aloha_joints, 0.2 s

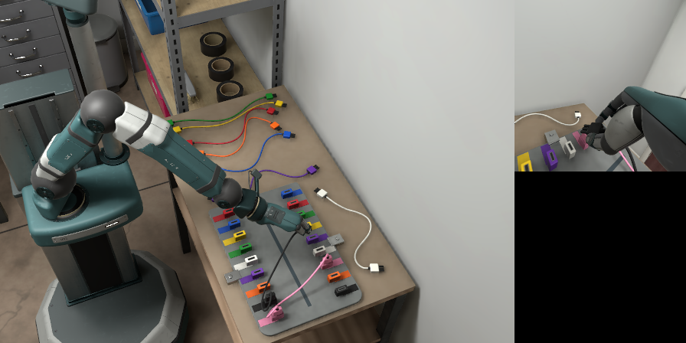R joints -56 29 106 -14 31, 404 566 157, -3 51 -86, 82 50 27, 10, tips 16 29 124, 15 65 125, 6 45 63. Torso joints 563. Base. Camera 1180 126 1434, -60 24 -76, 38 93 0
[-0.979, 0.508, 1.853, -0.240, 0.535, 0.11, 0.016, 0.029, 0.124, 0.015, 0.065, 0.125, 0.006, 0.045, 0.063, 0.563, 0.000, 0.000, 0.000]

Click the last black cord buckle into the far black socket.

[-0.975, 0.505, 1.780, -0.148, 0.371, 0.00, 0.016, 0.042, 0.121, 0.017, 0.052, 0.121, 0.006, 0.045, 0.063, 0.563, 0.000, 0.000, 0.000]
